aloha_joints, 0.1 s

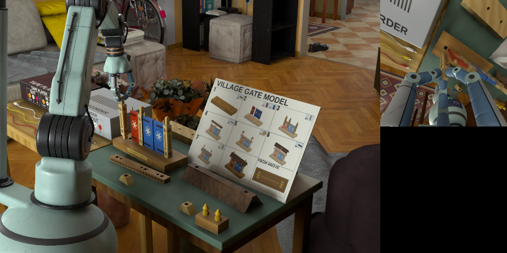R joints -30 20 90 -9 63 136, 436 237 199, 0 -6 -100, -20 -98 6, 10, tips 0 -13 146, 12 6 146, -12 5 146. Torso joints 210. Base. Camera -877 -978 812, 76 53 -38, 57 -82 -1
[-0.527, 0.349, 1.569, -0.161, 1.103, 2.373, 0.07, 0.000, -0.013, 0.146, 0.012, 0.006, 0.146, -0.012, 0.005, 0.146, 0.210, 0.000, 0.000, 0.000]

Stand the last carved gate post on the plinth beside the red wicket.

[-0.527, 0.349, 1.569, -0.160, 1.103, 2.373, 0.00, 0.000, -0.013, 0.146, 0.009, 0.005, 0.145, -0.010, 0.006, 0.146, 0.210, 0.000, 0.000, 0.000]
